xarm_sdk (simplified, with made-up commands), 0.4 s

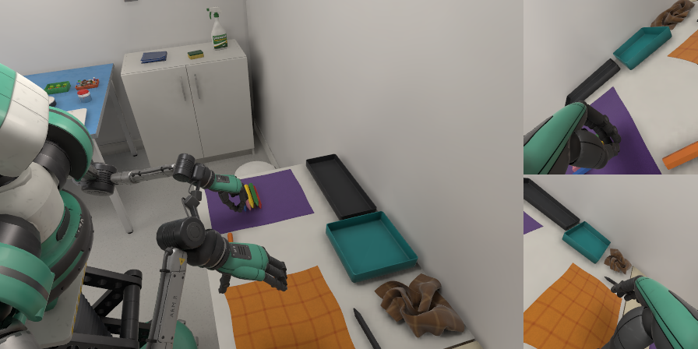R 444 -143 204, 0 0 -100, 100 0 0, 96, tips 15 -12 123, 21 106 124, 4 106 125, -13 107 122, -28 104 102. L 468 219 67, 14 1 -99, -99 2 -14, 0, tips 15 -42 124, 23 -52 125, 6 -52 125, -10 -40 66, -21 -39 59. Base. Camera 403 -542 802, 15 77 -63, 97 -24 -5
right.set_servo_cartesian([444.0, -143.3, 203.7, -180.0, 0.0, 90.0])
right.set_gripper_position(850)
right.move_thumb(14.9, -12.0, 123.1)
right.move_index(21.1, 105.6, 124.2)
right.move_middle(3.9, 106.3, 125.3)
right.move_ring(-12.6, 106.7, 121.6)
right.move_little(-28.1, 104.3, 102.2)
left.set_servo_cartesian([468.2, 218.8, 67.0, -171.9, 0.5, -91.0])
left.set_gripper_position(0)
left.move_thumb(15.2, -42.5, 123.8)
left.move_index(23.4, -52.2, 124.6)
left.move_middle(6.0, -51.9, 124.5)
left.move_ring(-9.8, -40.2, 65.6)
left.move_little(-21.4, -39.1, 59.4)
base.move(0.0, 0.0, 0.0)

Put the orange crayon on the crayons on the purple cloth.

right.set_servo_cartesian([444.0, -143.0, 203.8, -180.0, 0.0, 90.0])
left.set_servo_cartesian([468.1, 218.8, 66.9, -171.9, 0.5, -91.0])
left.set_gripper_position(24)
left.move_thumb(15.3, -29.0, 126.2)
left.move_index(25.0, -71.4, 129.0)
left.move_middle(5.3, -40.3, 108.4)
left.move_ring(-9.8, -40.2, 63.0)
left.move_little(-20.6, -39.1, 56.7)
